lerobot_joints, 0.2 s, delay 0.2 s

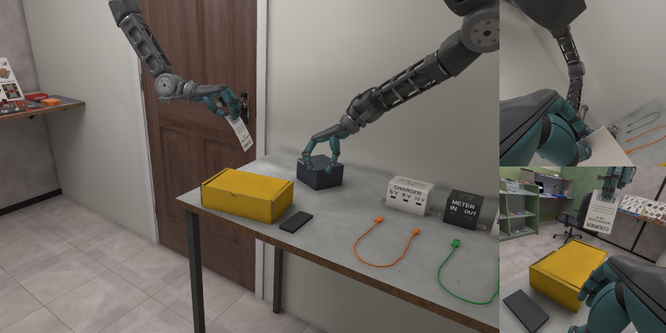R joints 24 45 -88 93 -87 42 113, 156 -110 124, -37 1 -93, -15 99 7, 36, tips 15 21 124, 21 72 125, 4 73 125, -13 73 122. L joints 31 70 -120 112 26 42 -14, 89 138 261, 9 -67 -74, -10 73 -67, 0, tips 15 -41 123, 23 -52 124, 5 -53 124, -10 -43 56. Torso joints 739. Base. Camera -846 -398 539, 82 42 -37, 46 -89 0
{"right_j1.pos": 24.1, "right_j2.pos": 44.7, "right_j3.pos": -88.4, "right_j4.pos": 93.2, "right_j5.pos": -86.8, "right_j6.pos": 41.6, "right_j7.pos": 112.7, "right_grip.pos": 38, "right_thumb_x.pos": 14.8, "right_thumb_y.pos": 21.3, "right_thumb_z.pos": 123.9, "right_index_x.pos": 20.7, "right_index_y.pos": 72.4, "right_index_z.pos": 125.2, "right_middle_x.pos": 3.7, "right_middle_y.pos": 72.6, "right_middle_z.pos": 125.0, "right_ring_x.pos": -13.0, "right_ring_y.pos": 72.9, "right_ring_z.pos": 121.6, "left_j1.pos": 31.3, "left_j2.pos": 69.8, "left_j3.pos": -120.3, "left_j4.pos": 111.9, "left_j5.pos": 25.8, "left_j6.pos": 42.1, "left_j7.pos": -13.9, "left_grip.pos": 0, "left_thumb_x.pos": 14.5, "left_thumb_y.pos": -41.3, "left_thumb_z.pos": 122.9, "left_index_x.pos": 22.7, "left_index_y.pos": -52.0, "left_index_z.pos": 124.4, "left_middle_x.pos": 5.3, "left_middle_y.pos": -52.6, "left_middle_z.pos": 123.9, "left_ring_x.pos": -10.0, "left_ring_y.pos": -42.7, "left_ring_z.pos": 56.2, "t1.pos": 738.8, "forward.pos": 0.0, "left.pos": 0.0, "turn_left.pos": 0.0}

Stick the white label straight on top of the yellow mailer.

{"right_j1.pos": 24.1, "right_j2.pos": 44.7, "right_j3.pos": -88.4, "right_j4.pos": 93.2, "right_j5.pos": -86.8, "right_j6.pos": 41.6, "right_j7.pos": 112.7, "right_grip.pos": 38, "right_thumb_x.pos": 14.9, "right_thumb_y.pos": 21.1, "right_thumb_z.pos": 123.9, "right_index_x.pos": 20.9, "right_index_y.pos": 72.7, "right_index_z.pos": 125.2, "right_middle_x.pos": 3.5, "right_middle_y.pos": 72.4, "right_middle_z.pos": 124.9, "right_ring_x.pos": -13.0, "right_ring_y.pos": 72.9, "right_ring_z.pos": 121.6, "left_j1.pos": 27.1, "left_j2.pos": 53.3, "left_j3.pos": -118.8, "left_j4.pos": 98.3, "left_j5.pos": 25.2, "left_j6.pos": 40.0, "left_j7.pos": -13.1, "left_grip.pos": 0, "left_thumb_x.pos": 15.0, "left_thumb_y.pos": -52.4, "left_thumb_z.pos": 118.9, "left_index_x.pos": 21.4, "left_index_y.pos": -45.2, "left_index_z.pos": 121.6, "left_middle_x.pos": 5.5, "left_middle_y.pos": -47.6, "left_middle_z.pos": 121.5, "left_ring_x.pos": -10.0, "left_ring_y.pos": -42.7, "left_ring_z.pos": 56.1, "t1.pos": 738.9, "forward.pos": 0.1, "left.pos": 0.1, "turn_left.pos": 0.0}
